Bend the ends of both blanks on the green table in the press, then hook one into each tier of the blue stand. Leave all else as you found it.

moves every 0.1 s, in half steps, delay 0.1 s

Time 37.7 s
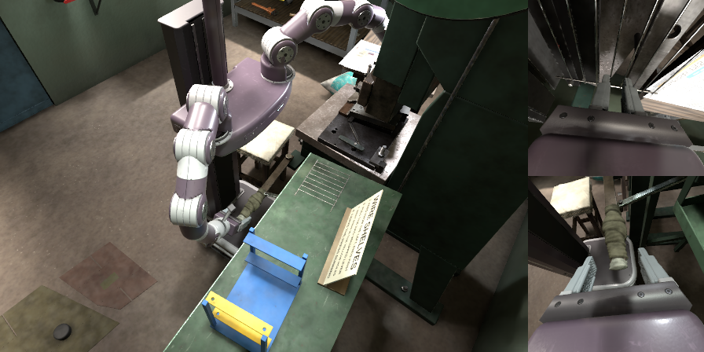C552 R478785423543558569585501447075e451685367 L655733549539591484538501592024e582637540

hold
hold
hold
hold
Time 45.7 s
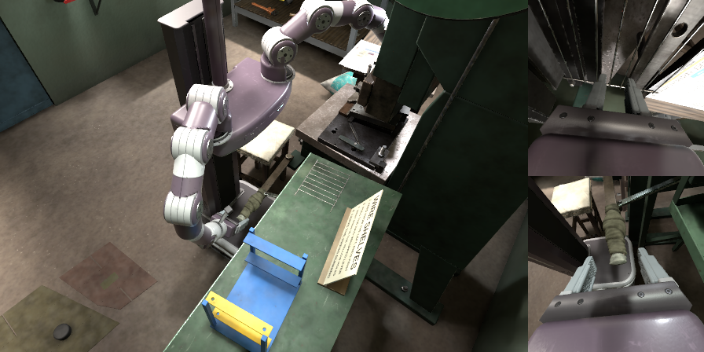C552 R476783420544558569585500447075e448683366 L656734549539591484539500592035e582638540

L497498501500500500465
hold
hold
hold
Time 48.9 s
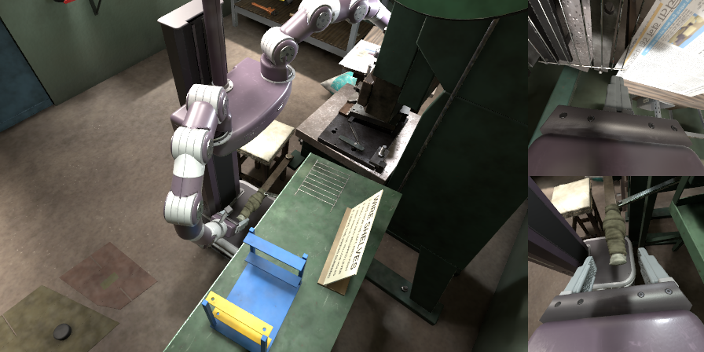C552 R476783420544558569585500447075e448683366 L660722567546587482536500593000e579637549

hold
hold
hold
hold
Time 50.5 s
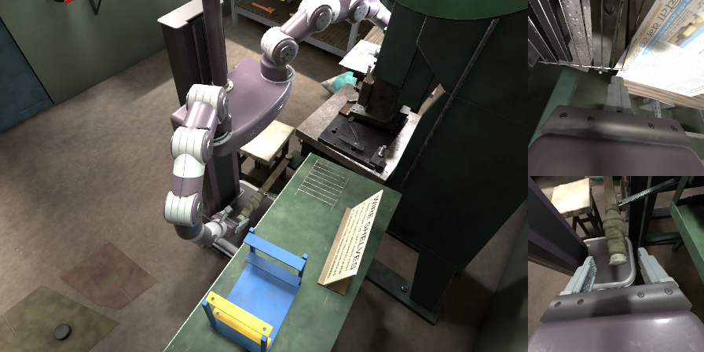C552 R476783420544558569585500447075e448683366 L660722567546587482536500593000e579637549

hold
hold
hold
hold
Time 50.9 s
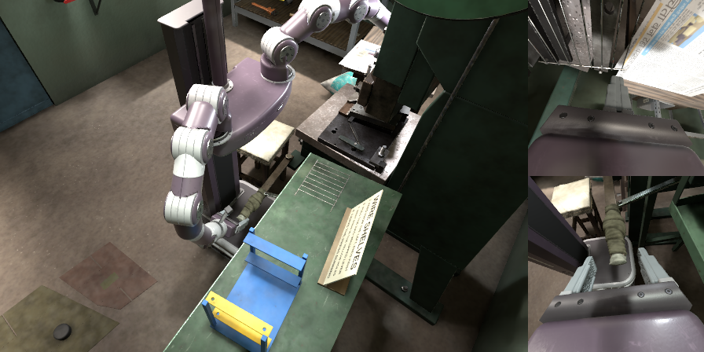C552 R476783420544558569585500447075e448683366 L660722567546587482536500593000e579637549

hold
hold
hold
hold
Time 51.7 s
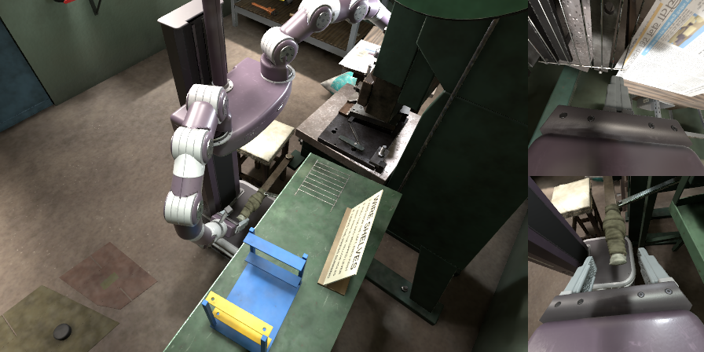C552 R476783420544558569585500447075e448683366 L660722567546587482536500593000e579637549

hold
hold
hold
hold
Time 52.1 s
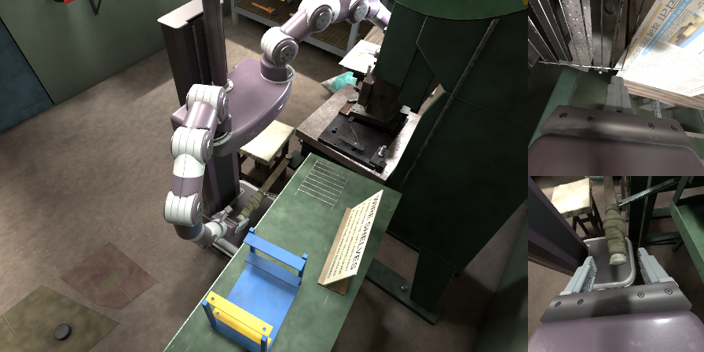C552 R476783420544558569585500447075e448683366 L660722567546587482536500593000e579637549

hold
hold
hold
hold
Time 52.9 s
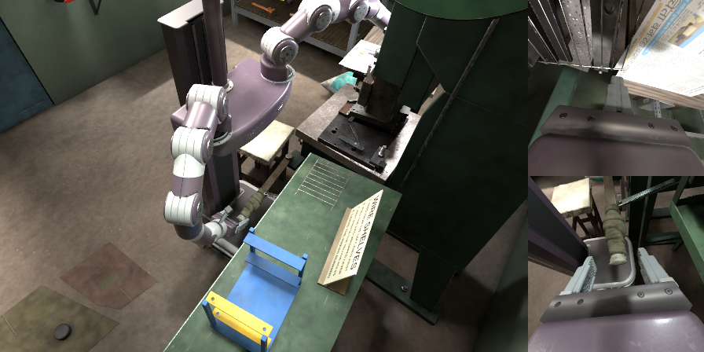C552 R476783420544558569585500447075e448683366 L660722567546587482536500593000e579637549

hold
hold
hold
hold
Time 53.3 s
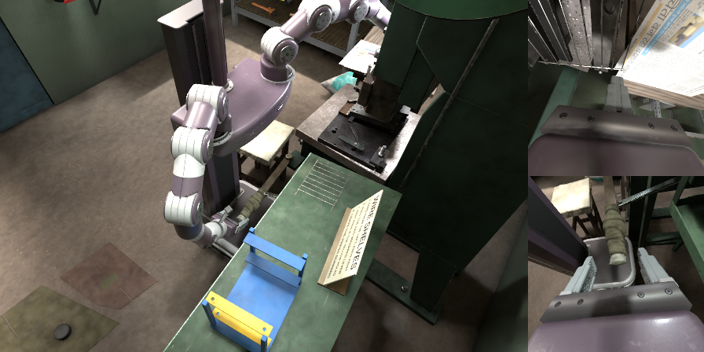C552 R476783420544558569585500447075e448683366 L660722567546587482536500593000e579637549

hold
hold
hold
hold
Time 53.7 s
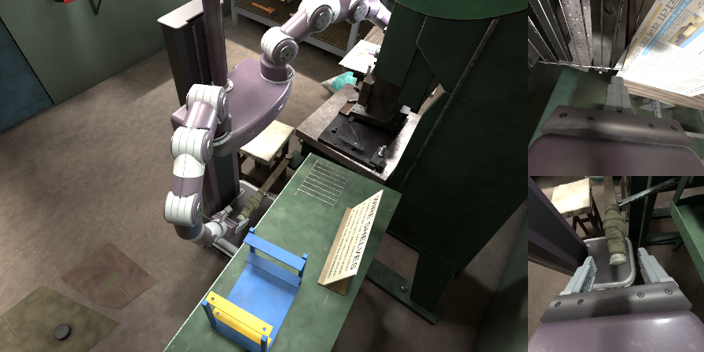C552 R476783420544558569585500447075e448683366 L660722567546587482536500593000e579637549

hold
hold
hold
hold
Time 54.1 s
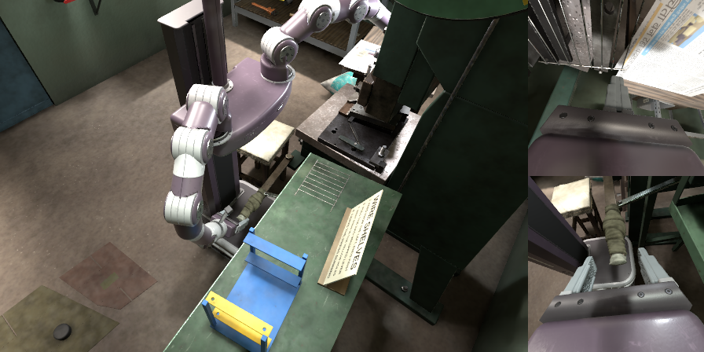C552 R476783420544558569585500447075e448683366 L660722567546587482536500593000e579637549

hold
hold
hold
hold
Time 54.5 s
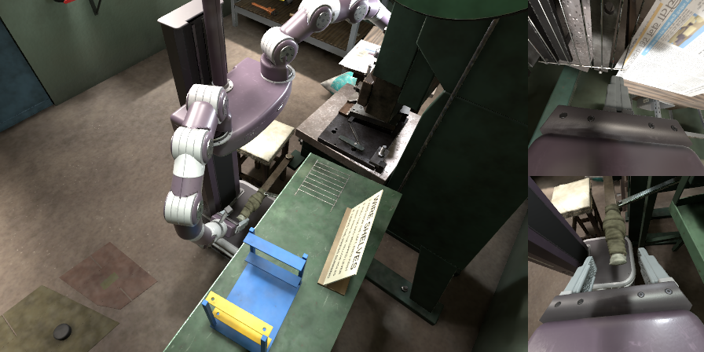C552 R476783420544558569585500447075e448683366 L660722567546587482536500593000e579637549

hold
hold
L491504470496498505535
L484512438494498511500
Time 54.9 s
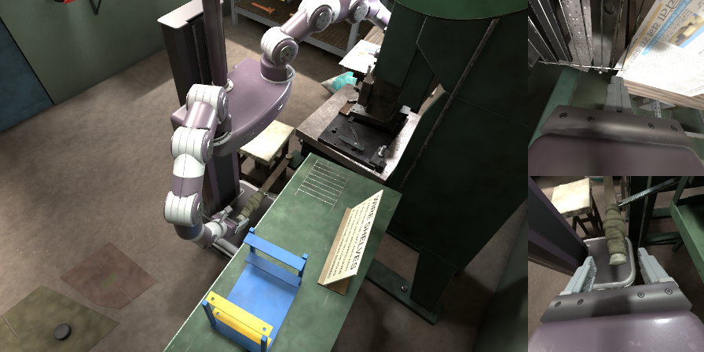C552 R476783420544558569585500447075e448683366 L660722566546587482536500593000e579637548

L480514423494498513500
L483512428494498513500
L487508454495498509500
L495502484497500503500
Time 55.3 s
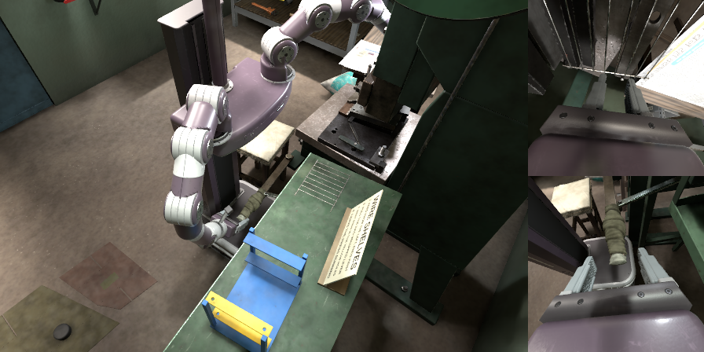C552 R476783420543558569585500447075e448683366 L656725553539589479534507594035e581634543

hold
hold
hold
hold
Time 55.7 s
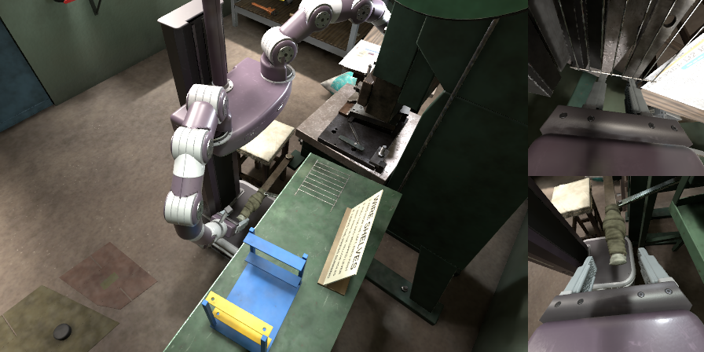C552 R476783420544558569585500447075e448683366 L656725550538590478534509594035e581634542

hold
hold
L497510501
L497524501
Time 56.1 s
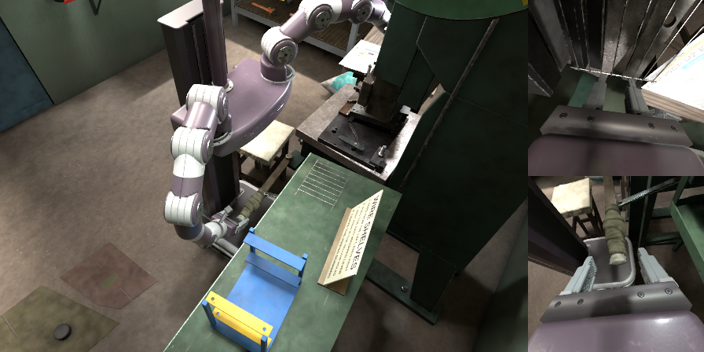C552 R476783420544558569585500447075e448683366 L656726550538590478534508594035e581634542

L499530502
L500528500
L498520499
L498510499
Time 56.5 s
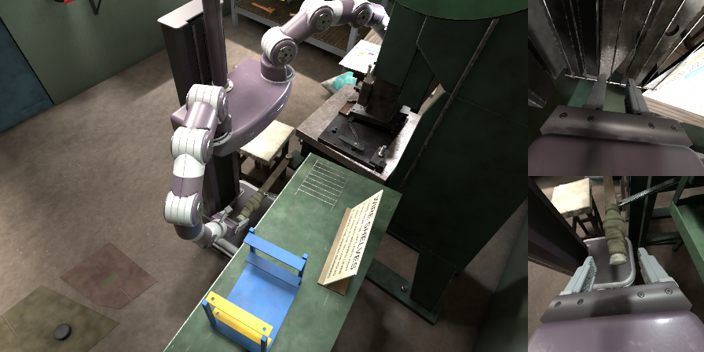C552 R476783420544558569585500447075e448683366 L656732550538590478534509594035e582639543

hold
hold
L497498501500500500465
hold
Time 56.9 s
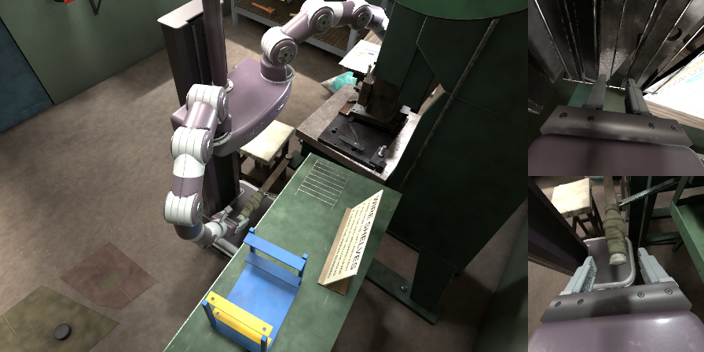C552 R476783420544558569585500447075e448683366 L656733550538590478534509594035e582639543

hold
hold
hold
hold
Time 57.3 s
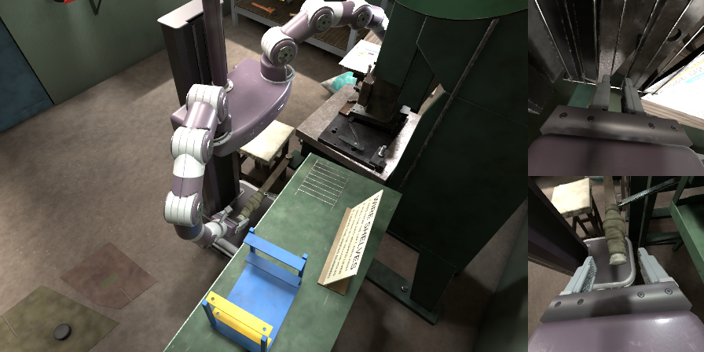C552 R476783420544558569585500447075e448683366 L656733551538590478534509594024e582640543

hold
L498498499
hold
L499498497
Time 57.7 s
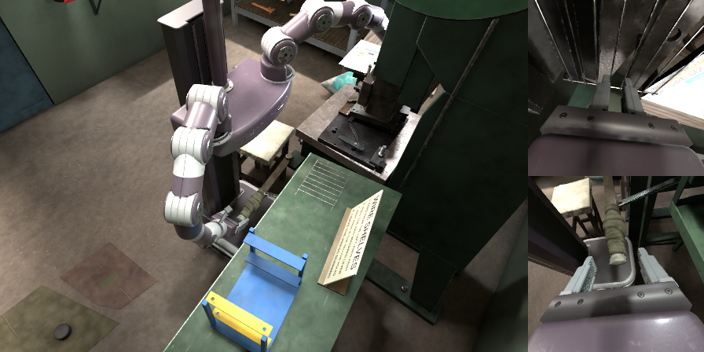C552 R476783420544558569585500447075e448683366 L656733551538590478534509594024e582639543

hold
hold
hold
hold
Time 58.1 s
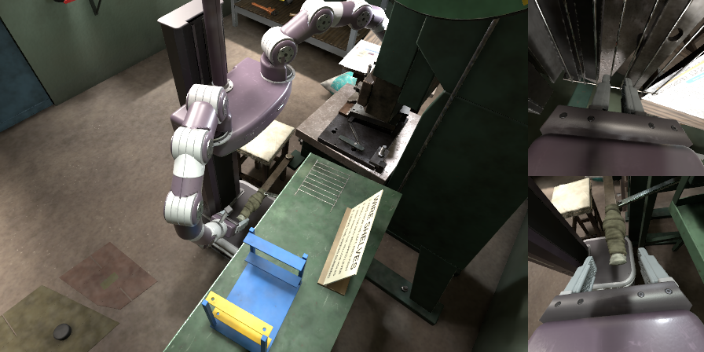C552 R476783420544558569585500447075e448683366 L656733550538590478534509594024e582639543

hold
hold
L497480501507502498500
L499464504514504496500
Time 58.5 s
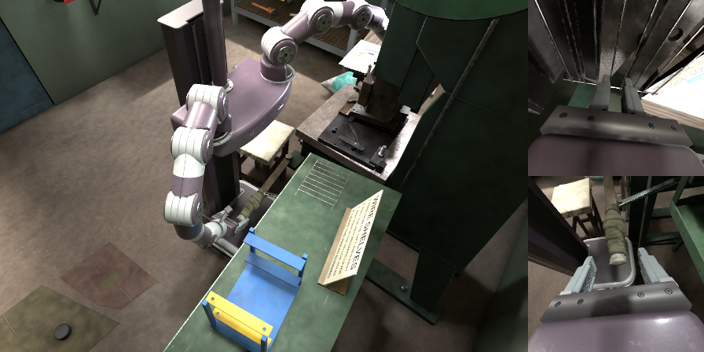C552 R476783420544558569585500447075e448683366 L656733550538590478534509594024e582639543

L505458525512504495500
L512464550506506495500
L514470576499502491500
L513474590496498486500
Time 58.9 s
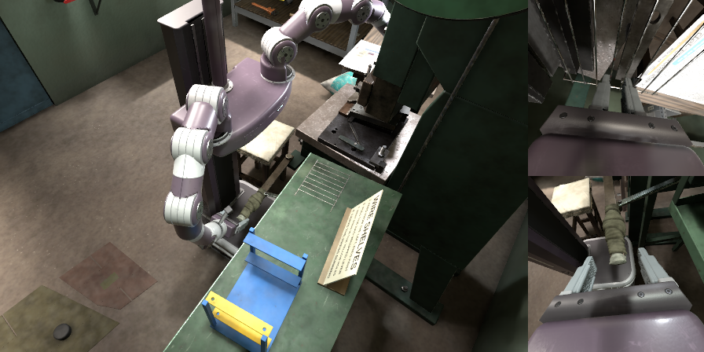C552 R476783420544557569585500447075e448683366 L658725557541590483538500593024e581636546

L504474594495496484500
L489476589495498484500
L455482576497502489500
L422488561499504496500
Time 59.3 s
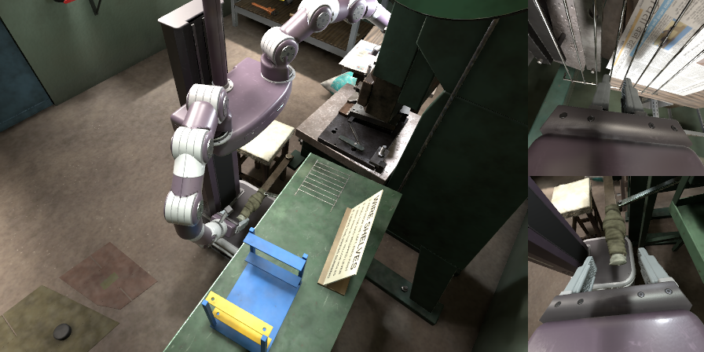C552 R476783420544558569585500447075e448683366 L658721576550584480537500593024e575639556

L402492551501506503500
L396494545501508504500
L396496545501508504500
L395496540502508507500
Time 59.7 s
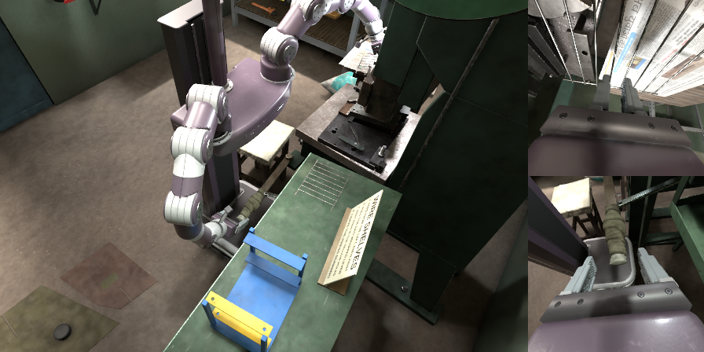C552 R476783420544558569585500447075e448683366 L640719586550584478540500592024e567633561

L393498519502510507500
L394498490504510508500
L403498457503512509500
L411496430503512509500
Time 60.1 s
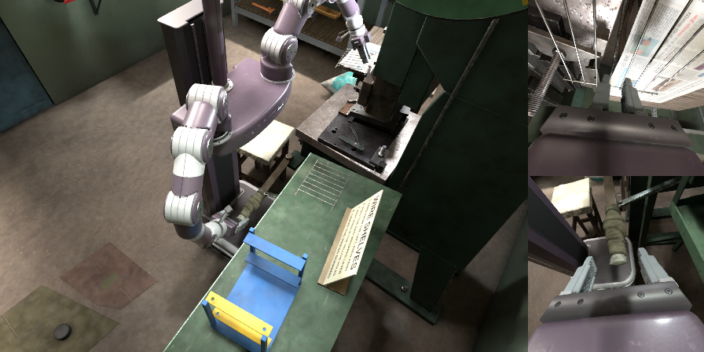C552 R476783420544558569585500447075e448683366 L616719590545586477546499589024e554622563

L417498417503512509500
L420498416503512509500
L420498416503514509500
L424498422501514509500
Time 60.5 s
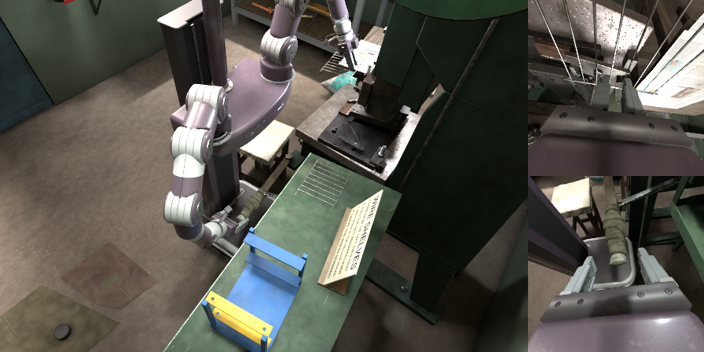C552 R476783420543558569585500447075e448683366 L599718574539589476554499584024e546612553

L451500449500508506500
L479500479
hold
hold
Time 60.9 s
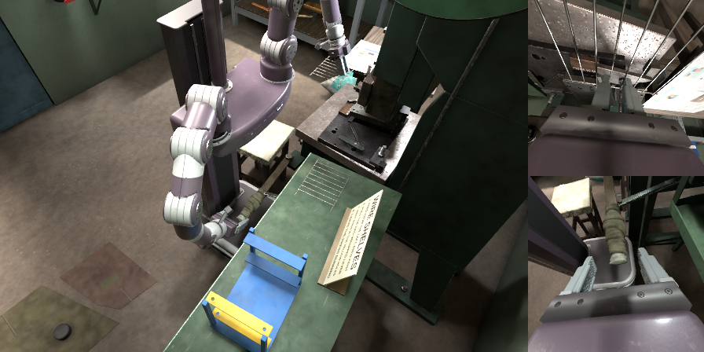C552 R476783420544557569585500447075e448683366 L590718565535590475558500582024e544609550

L500500500
hold
hold
L502500501
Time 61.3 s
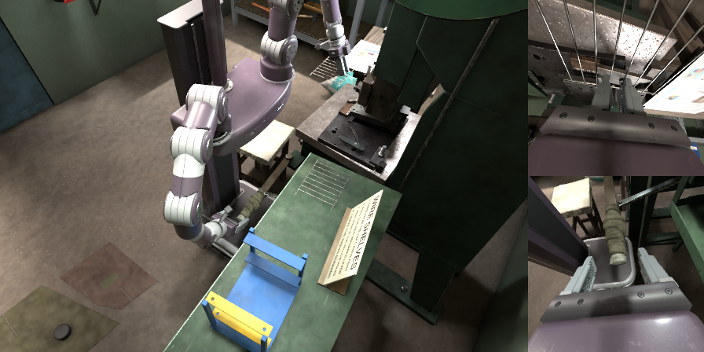C552 R476783420544558569585500447075e448683366 L590718565535590475558501582024e544609550

hold
hold
hold
hold
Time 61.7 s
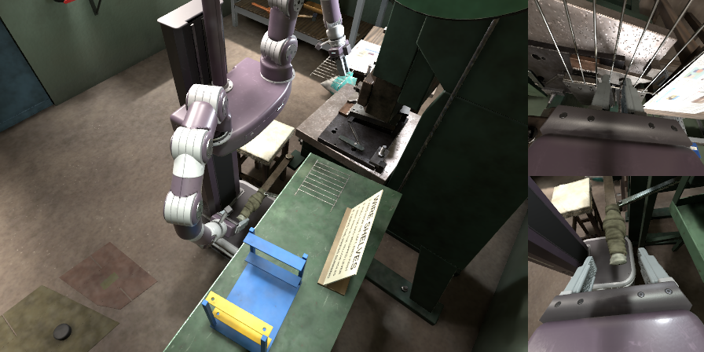C552 R476783420544558569585500447075e448683366 L591718565535590475558501582024e544609550

hold
hold
hold
hold
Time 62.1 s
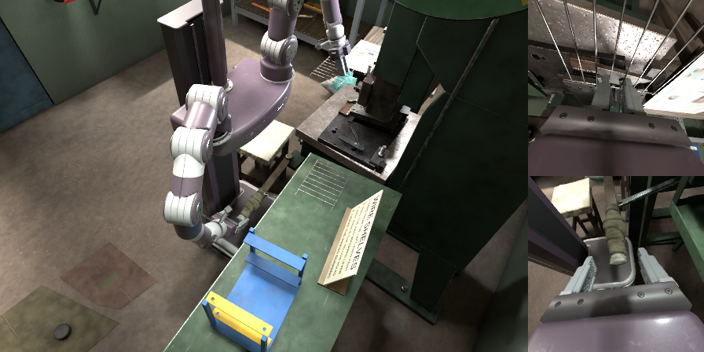C552 R476783420544558569585500447075e448683366 L591718565535590475558501582024e544609550

hold
hold
hold
hold
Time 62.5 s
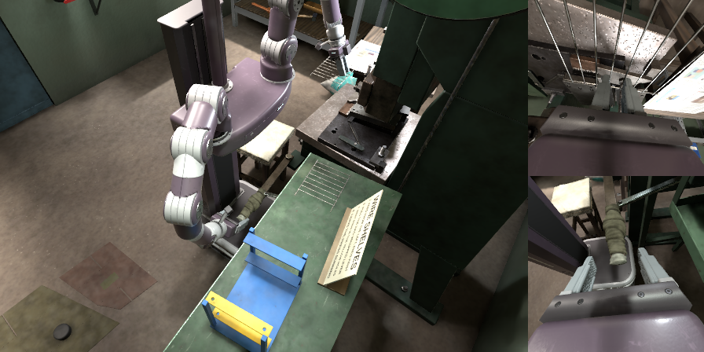C552 R476783420544558569585500447075e448683366 L591718565535590475558501582024e544609550

hold
hold
hold
hold
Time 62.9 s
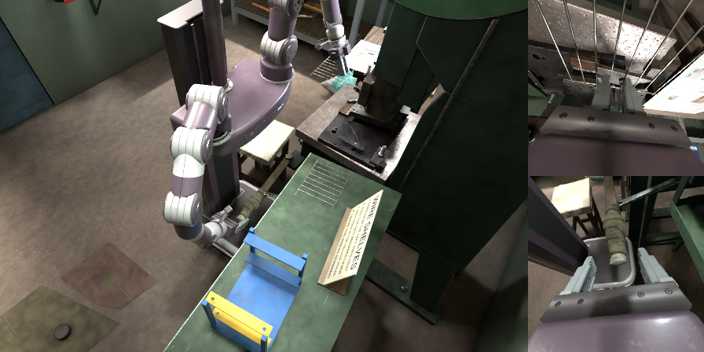C552 R476783420544558569585500447075e448683366 L591718565535590475558501582024e544609550

hold
hold
hold
hold
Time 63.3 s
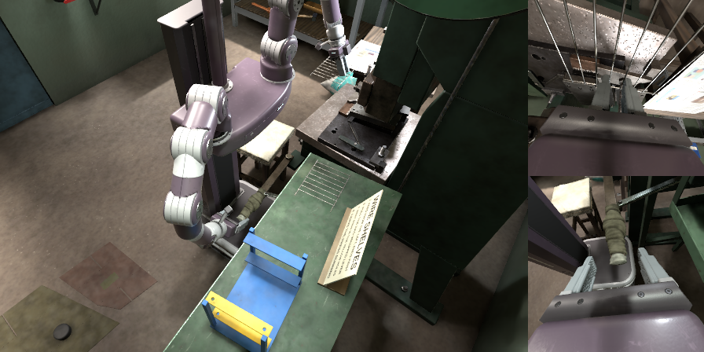C552 R476783420544558569585500447075e448683366 L591718565535590475558501582024e544609550

hold
hold
hold
hold
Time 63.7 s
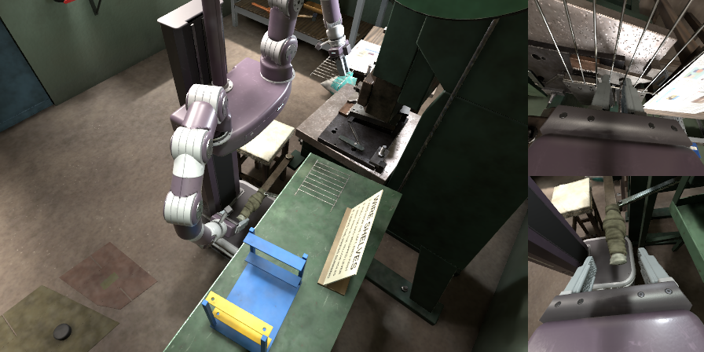C552 R476783420544558569585500447075e448683366 L591718565535590475558501582024e544609550

hold
hold
hold
hold
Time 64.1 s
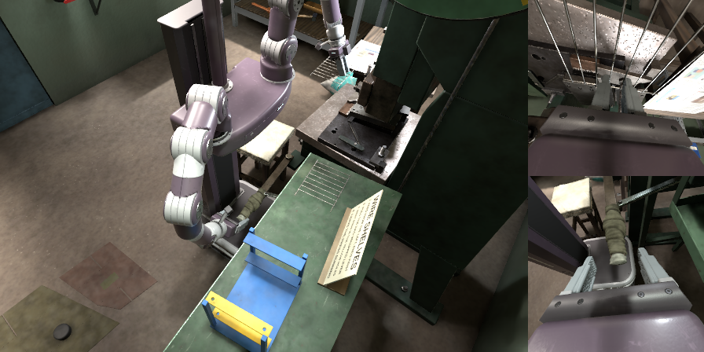C552 R476783420544558569585500447075e448683366 L591718565535590475558501582024e544609550

hold
hold
hold
hold
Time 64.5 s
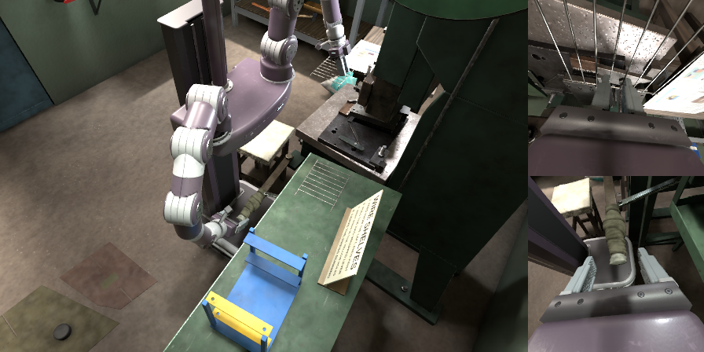C552 R476783420544558569585500447075e448683366 L591718565535590475558501582024e544609550

hold
hold
hold
hold
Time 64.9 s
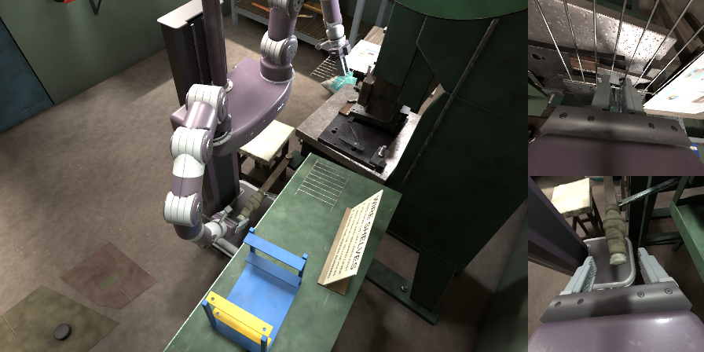C552 R476783420544558569585500447075e448683366 L591718565535590475558501582024e544609550

hold
hold
hold
hold
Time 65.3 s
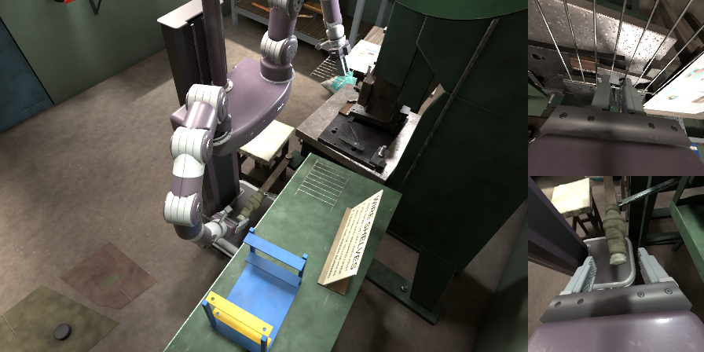C552 R476783420544558569585500447075e448683366 L591718565535590475558501582024e544609550

hold
hold
hold
hold
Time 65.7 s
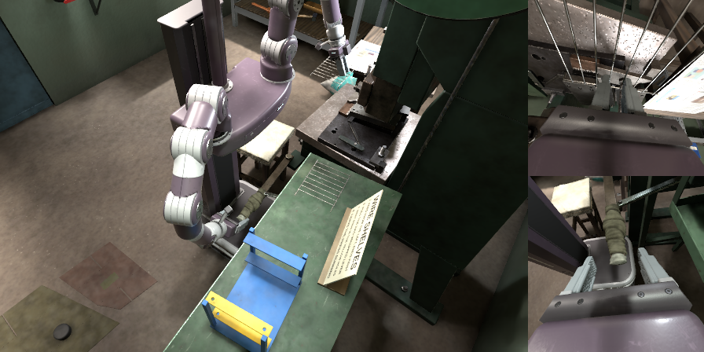C552 R476783420544558569585500447075e448683366 L591718565535590475558501582024e544609550

hold
hold
hold
hold
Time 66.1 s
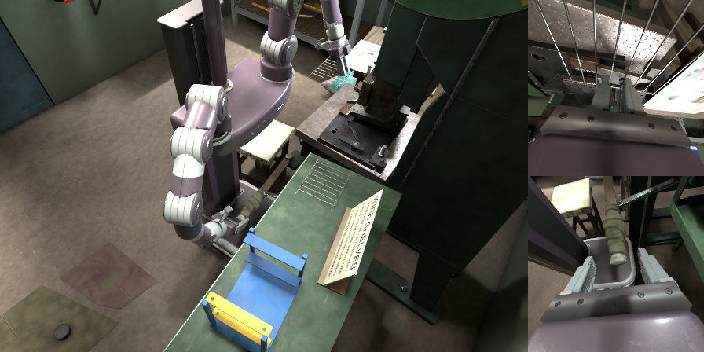C552 R476783420544558569585500447075e448683366 L591718565535590475558501582024e544609550

hold
hold
hold
hold
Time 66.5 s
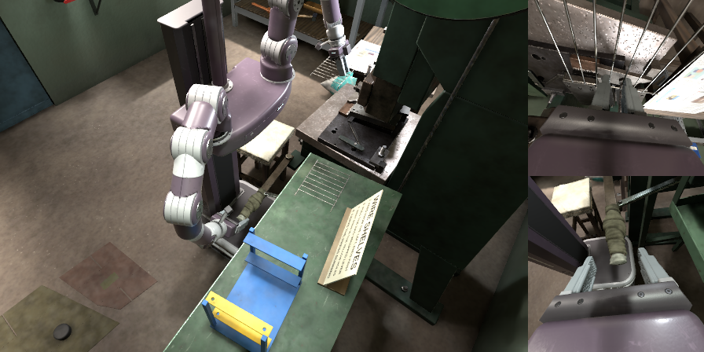C552 R476783420544558569585500447075e448683366 L591718565535590475558501582024e544609550

hold
hold
hold
hold
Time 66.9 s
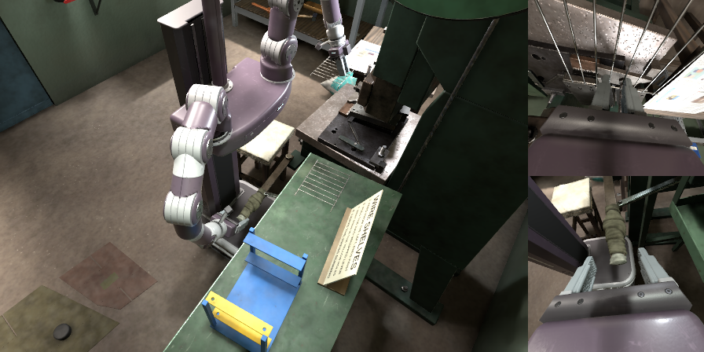C552 R476783420544558569585500447075e448683366 L591718565535590475558501582024e544609550

hold
hold
hold
hold
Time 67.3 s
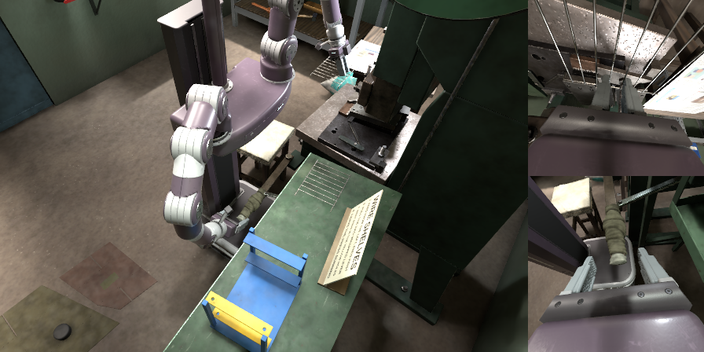C552 R476783420544558569585500447075e448683366 L591718565535590475558501582024e544609550

hold
hold
hold
hold
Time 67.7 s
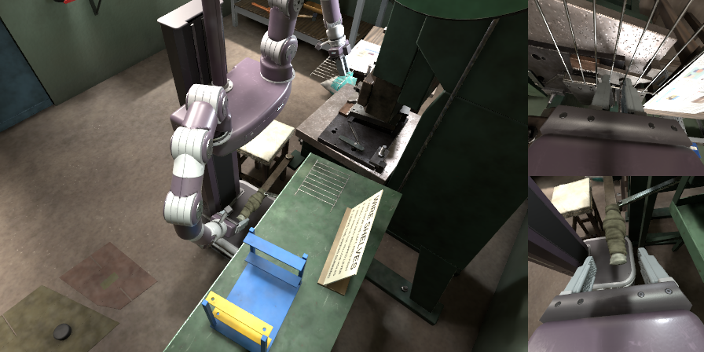C552 R476783420544558569585500447075e448683366 L591718565535590475558501582024e544609550

hold
hold
hold
hold
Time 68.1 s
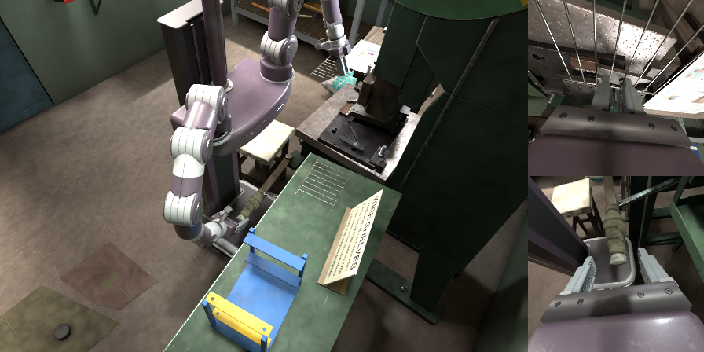C552 R476783420544558569585500447075e448683366 L591718565535590475558501582024e544609550

hold
hold
hold
hold
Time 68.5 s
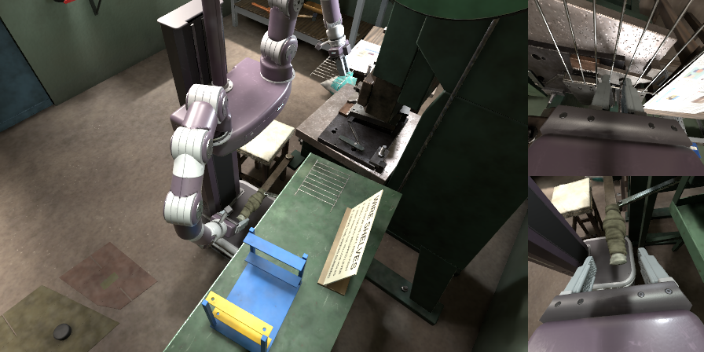C552 R476783420544558569585500447075e448683366 L591718565535590475558501582024e544609550

hold
hold
hold
hold
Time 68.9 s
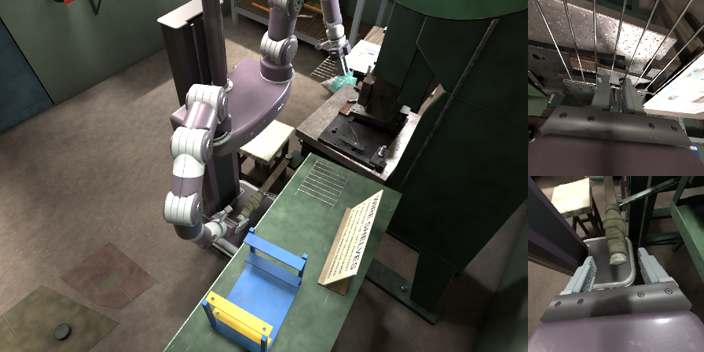C552 R476783420544558569585500447075e448683366 L591718565535590475558501582024e544609550

hold
hold
hold
hold
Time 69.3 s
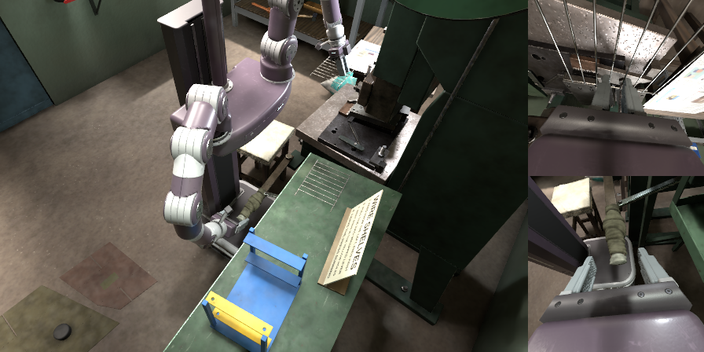C552 R476783420544558569585500447075e448683366 L591718565535590475558501582024e544609550

hold
hold
hold
hold
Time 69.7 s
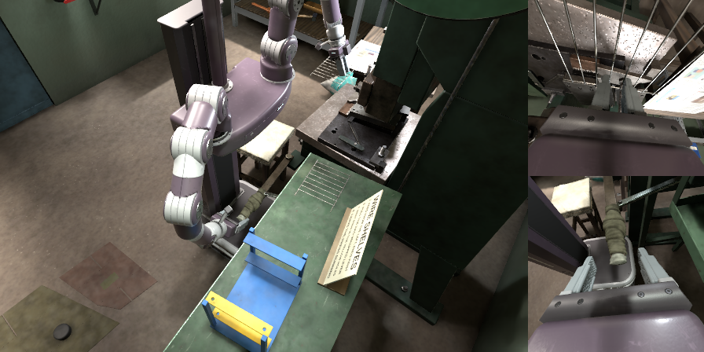C552 R476783420544558569585500447075e448683366 L591718565535590475558501582024e544609550

hold
hold
hold
hold
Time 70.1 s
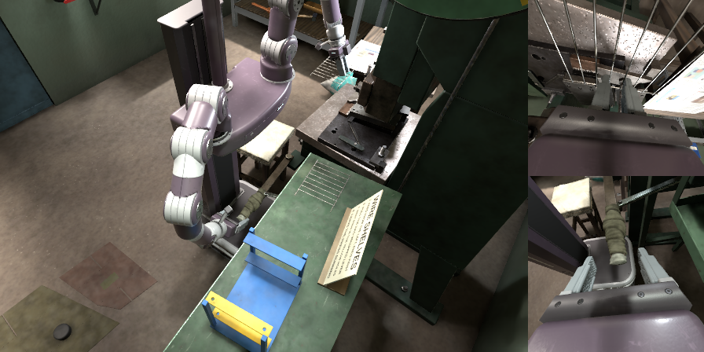C552 R476783420544558569585500447075e448683366 L591718565535590475558501582024e544609550

hold
hold
hold
hold
